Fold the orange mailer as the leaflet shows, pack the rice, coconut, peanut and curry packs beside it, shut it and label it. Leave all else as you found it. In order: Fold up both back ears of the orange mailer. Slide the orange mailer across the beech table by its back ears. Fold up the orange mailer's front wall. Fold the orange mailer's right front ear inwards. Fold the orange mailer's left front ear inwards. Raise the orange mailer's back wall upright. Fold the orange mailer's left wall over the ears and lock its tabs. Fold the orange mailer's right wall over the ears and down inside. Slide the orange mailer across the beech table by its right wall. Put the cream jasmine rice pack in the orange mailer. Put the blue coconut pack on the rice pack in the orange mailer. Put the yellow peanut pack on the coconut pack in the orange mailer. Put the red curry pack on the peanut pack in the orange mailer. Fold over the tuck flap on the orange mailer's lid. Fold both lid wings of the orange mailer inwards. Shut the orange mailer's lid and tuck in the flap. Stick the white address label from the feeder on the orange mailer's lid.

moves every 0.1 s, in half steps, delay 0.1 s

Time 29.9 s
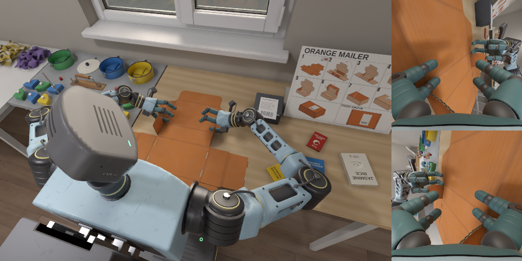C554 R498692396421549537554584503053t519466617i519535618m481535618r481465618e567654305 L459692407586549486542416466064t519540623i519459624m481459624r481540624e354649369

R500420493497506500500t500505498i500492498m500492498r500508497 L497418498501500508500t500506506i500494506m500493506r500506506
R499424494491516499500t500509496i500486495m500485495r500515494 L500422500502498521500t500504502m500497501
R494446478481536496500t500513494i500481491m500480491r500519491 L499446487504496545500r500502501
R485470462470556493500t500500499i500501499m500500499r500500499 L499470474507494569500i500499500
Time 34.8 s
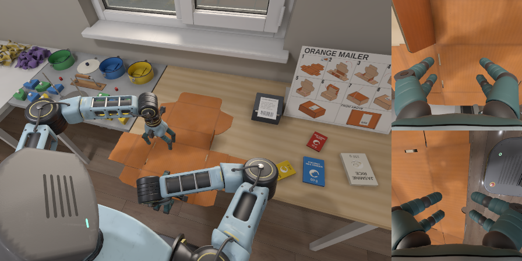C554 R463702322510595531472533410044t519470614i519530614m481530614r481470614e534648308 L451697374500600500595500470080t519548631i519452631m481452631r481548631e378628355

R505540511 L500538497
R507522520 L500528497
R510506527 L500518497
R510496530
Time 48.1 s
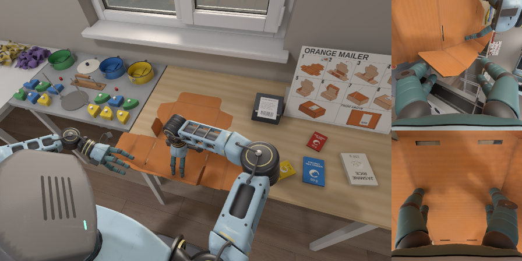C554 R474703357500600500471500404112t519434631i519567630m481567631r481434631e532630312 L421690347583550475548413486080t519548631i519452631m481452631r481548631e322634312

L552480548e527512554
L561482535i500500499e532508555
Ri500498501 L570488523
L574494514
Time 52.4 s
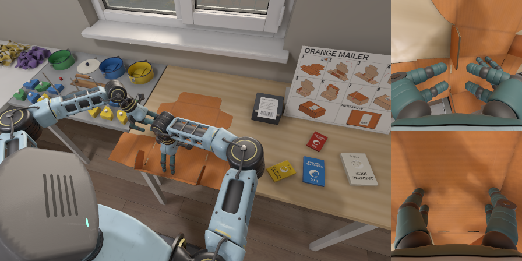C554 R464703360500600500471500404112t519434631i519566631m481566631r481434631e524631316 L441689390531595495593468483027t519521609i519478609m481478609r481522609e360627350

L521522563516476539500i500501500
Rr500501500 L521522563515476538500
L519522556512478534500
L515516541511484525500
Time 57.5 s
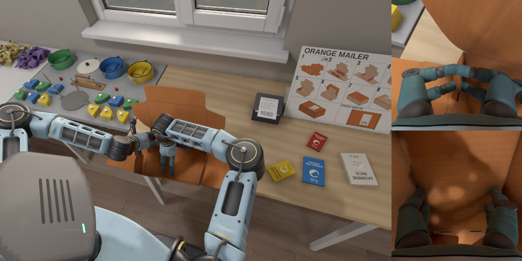C554 R463703359499600501474501404112t518435631i519566631m481566631r481437632e524631316 L438692378520572566598481492000t519504603i519495605m481494609r481507611e358622349

R517478487500496497500t500512500r500509499 L499514494502502501500
R520452475500482497500t500513501i500486501m500487501r500512500 L499514492504500501500
R524430468504466495500t500513499i500487500m500488500r500513500 L498516489506500499500e509504504
R530418470503446492500t500512495i500488494m500488497r500512498 L498516489507500500500e508506506
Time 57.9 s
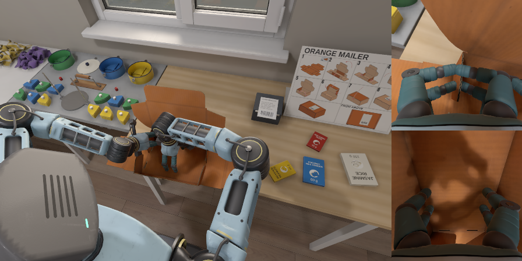C554 R466697356501600501483501402083t518450631i519550631m481551631r481448631e528627314 L438692378521570569598480491000t519504603i519495605m481494609r481507611e358623349

R536418472505432489500t500512489i500488490m500489493r500512493e532446476 L497516490507500500500e508510506
R535436479507424488500t500506491i500493492m500493493r500508493 Le509508504
R535456483507420488500t500503494i500496493m500495491r500506491 L499514494
R533476489507418488500t500508499i500487497m500485497r500515497
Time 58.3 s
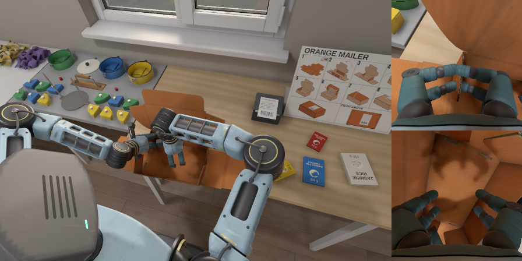C554 R472685353506600507524505403061t519462621i519539622m481540624r481460624e534620310 L438693377521566572597479490000t519504603i519495605m481494609r481507611e359623349

R532486494505418486500t500500499i500499498m500498496r500502496
R531490495507418488500
R529490494507420488500i500505499
R530490492507420488500
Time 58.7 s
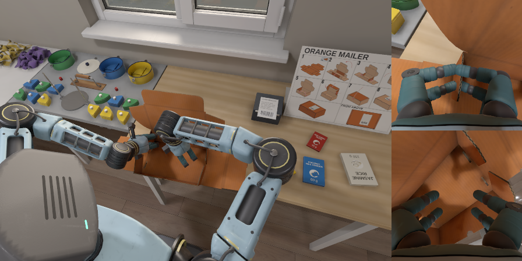C554 R477683352508599514567505426058t519462620i519537621m481537621r481463621e538618306 L438693377521566572597479490000t519504603i519495605m481494609r481507611e359623349

R530490492508420486500
R532492494508420486500
R535492493507424488500
R550496489504446491500
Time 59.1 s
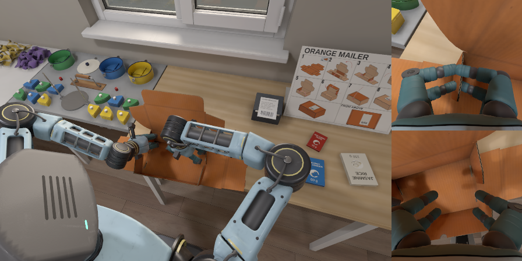C554 R482682351507597521592502460060t519462620i519538620m481538620r481462620e543618303 L438693377521566572597479490000t519504603i519495605m481494609r481507611e359623349

R568502485t500508494i500491493m500491493r500509493e552500446
R569514483t500507496i500497499m500496499r500503499
R561526485t500509498i500487497m500487497r500513497
R539544491t500505495i500495495m500495495r500505495
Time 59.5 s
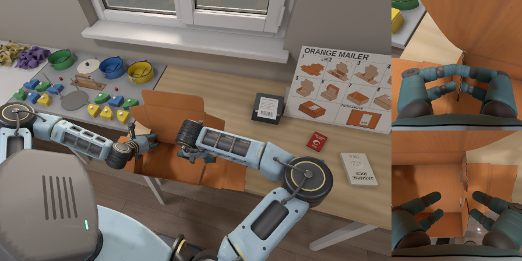C554 R492682349506597524597500477048t518468616i519533617m481533618r481467617e551618295 L438693377521566572597479490000t519504603i519495605m481494609r481507611e359623349

R521556495
R508562499
R504560501t500500499i500500499
R503544500t500507497i500490495m500490495r500510495
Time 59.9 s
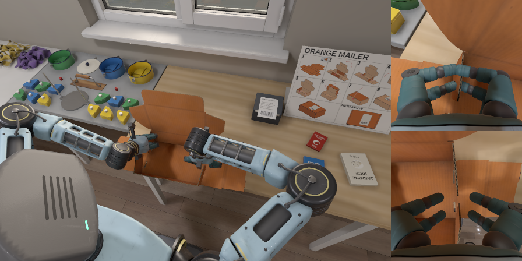C554 R496693348506597523597499477038t519473612i519527612m481528612r481473612e554623292 L438693377521566572597479490000t519504603i519495605m481494609r481507611e359623349

R501528498t500501499i500499498m500499498r500501498
Rt500505497i500493496m500493496r500507496
Rt500497501i500504501m500504501r500496501
Ri500503501m500503501r500497501
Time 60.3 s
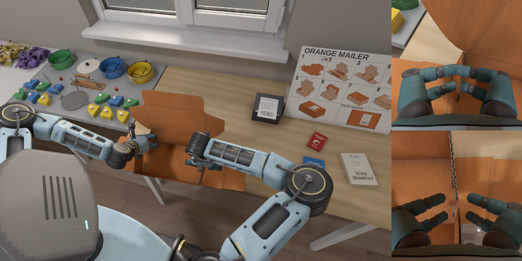C554 R496696348506597524597499477029t519477609i519522609m481522609r481478609e554625293 L438693377521566572597479490000t519504603i519495605m481494609r481507611e359623349

hold
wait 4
R499500502
hold
hold
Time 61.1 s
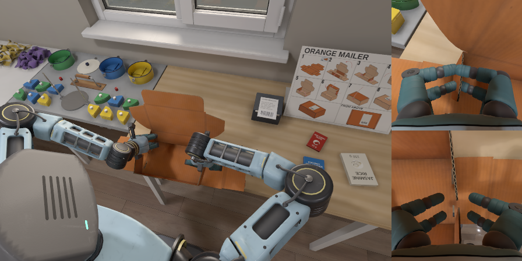C554 R496697348506597524597499477036t519474611i519526611m481526611r481474611e553625293 L438693377521566572597479490000t519504603i519495605m481494609r481507611e359623349

hold
R498502499t500504498i500496498m500496498r500504498
R498504499t500510498i500490498m500490498r500510498
R497506500
Rt500502499i500497499m500497499r500503499
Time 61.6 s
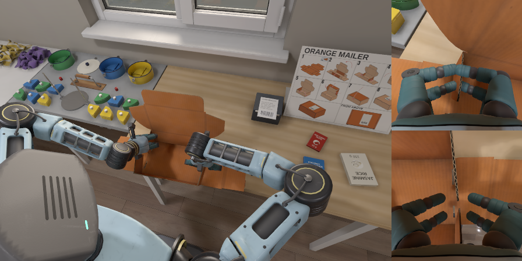C554 R496697349506597524597499477025t519480609i519521609m481521610r481479609e553625293 L438693377521566572597479490000t519504603i519495605m481494609r481507611e359623349

R499504502t500503498i500495497m500495497r500505497
R499504502t500501499i500499499m500499499r500501499
Rt500504499i500496498m500496498r500504498
Rt500504499i500495498m500495498r500505498
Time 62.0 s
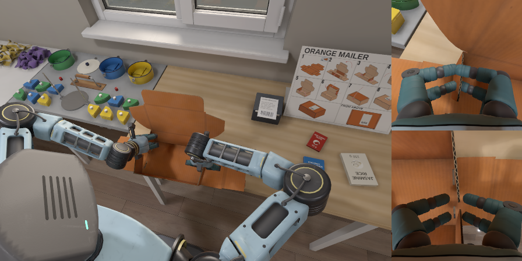C554 R496698349506597524597499477017t518483608i519516608m481516608r481484608e553625294 L438693377521566572597479490000t519504603i519495605m481494609r481507611e359623349

Ri500495498m500495498r500505498
Rt500504501i500497502m500497502r500503502
Rt500503502i500498503m500498503r500502503
Rt500503502i500497503m500497503r500502503
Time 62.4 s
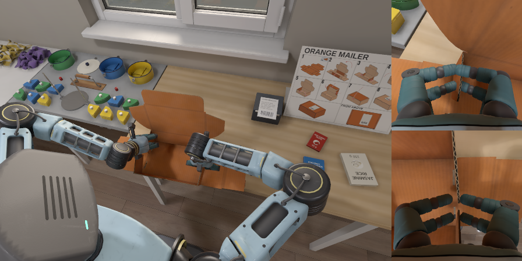C554 R496698349506597524597499477008t518488608i519512607m481512607r481488607e553625294 L438693377521566572597479490000t519504603i519495605m481494609r481507611e359623349

Rt500504501i500496501m500496501r500504501
Rt500505500i500495500m500495500r500505500
Rt500505500i500495500m500495500r500505500
R500506500t500500499i500499500m500499500r500501500
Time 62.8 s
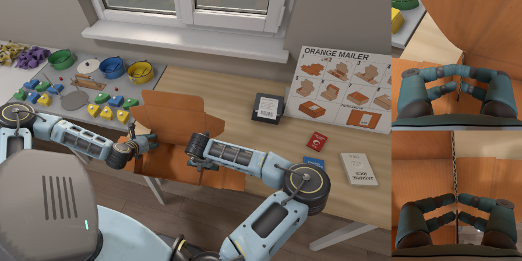C554 R496698349506597524597499477000t518492609i519508609m481508609r481492609e553625294 L438693377521566572597479490000t519504603i519495605m481494609r481507611e359623349

R502516501t500501498i500497497m500498497r500502497
R500528503t500503496i500495495m500495495r500504495
R500534503i500494495m500494495r500506495
R499538502t500503499i500496498r500505497
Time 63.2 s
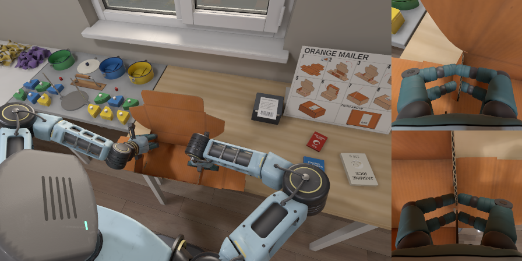C554 R496700349506597524597500477000t518493607i519507607m481507608r481493607e553626294 L438693377521566572597479490000t519504603i519495605m481494609r481507611e359623349

R502542501499500502500
R502544504
R502544501t500503499i500496499
R501536498499498494500
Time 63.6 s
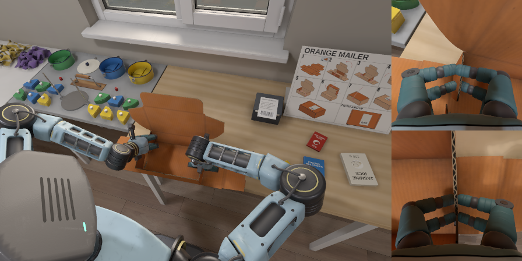C554 R496704350506597524597500477000t518493607i519507606m481507607r481493607e552629295 L438693376521565572597479490000t519504603i519495605m481494609r481507611e359623349

R498526496499494484500
R498518496500492476500e472494532
R498516496501490471500e462490539
R498514496502490470500
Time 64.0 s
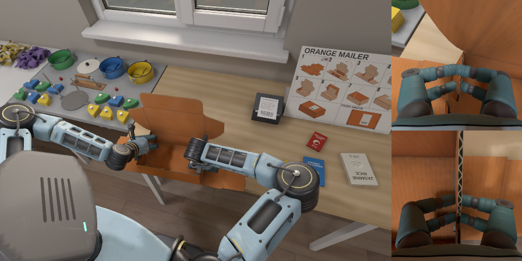C554 R496706351513596525598492480000t518493606i519507605m481507608r481493607e548628299 L438693376521565573597479490000t519504603i519495605m481494609r481507611e359623349

R498514496501490468500
R498514496501490468500
R498514496500490470500
R498514496500492476500
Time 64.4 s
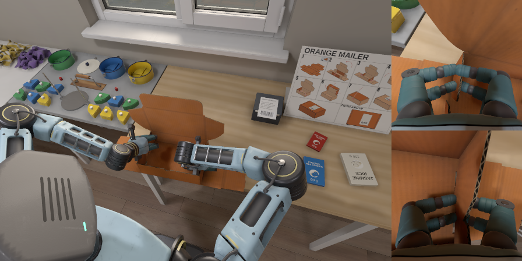C554 R496706351528592527596475485000t518493606i519508607m481508608r481493606e542626305 L438693376521566572597479490000t519504603i519495605m481494609r481507611e359623349

R499514494500494483500
hold
hold
hold
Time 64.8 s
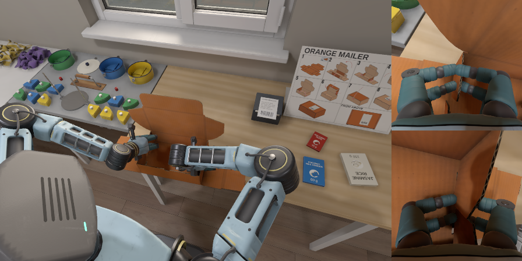C554 R496706351534590529594468488000t518493607i519509608m481508608r481493606e540626306 L438693376521566572597479490000t519504603i519495605m481494609r481507611e359623349

Lt500493498i500513490m500515484r500483482
L500508503t500500504i500505499m500507493r500491491
Lt500515512i500487510m500487506r500511504
Lt500527515i500474512m500471510r500528509
Lt500529516i500469513m500466511r500532509
Lt500531512m500476507r500528505
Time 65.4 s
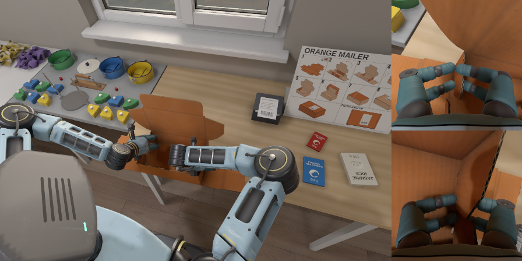C554 R495706351534590529594468488000t518493608i519509608m481508608r481493606e540626306 L438693376521566572597479490007t518510608i519486612m481485614r481518616e359623349

Lt500531507m500488502r500516500
R501514498 Lt500533505r500506498
Lt500535505m500499500r500502497
Lt500532503r500500496
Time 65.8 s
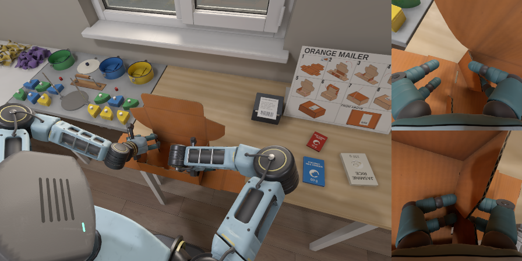C554 R495706350534590529594468488000t518493608i519509608m481509608r481493605e540626306 L437693376521566572597478491051t519530617i519463620m481462620r481546623e358623349

L507510500t500532503r500498496
Lt500531501r500496495
L510508500t500531501r500494495
L511508498r500492494
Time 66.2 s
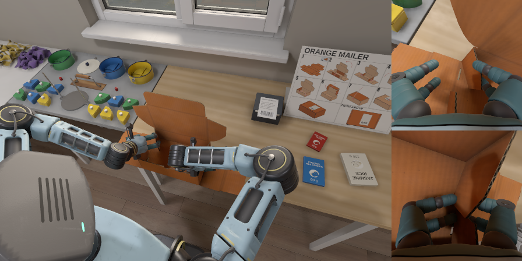C554 R495706350534589529594468488000t518493608i519510608m481509608r481493605e540626306 L437693377521566572597477493055t519533619i519462620m481462620r481547623e358623349

L511506498497506508500t500531500r500490493
L509498494492510511500r500489492
L507488490485516514500t500531499r500488491
L505470484473526520500r500487491
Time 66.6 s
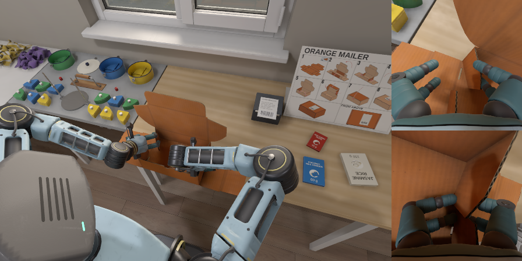C554 R495706350535589528594468488001t518493608i519510608m481509608r481493605e540626306 L436692377520568571597478493055t519534619i519462620m481462620r481545622e357622348

L502454477465532524500t499532499r500487491
L494444481460534525500t500501498r500499498
L487442481456532523500t500491497r500505504
L466456478452528507500t500489497r500507506
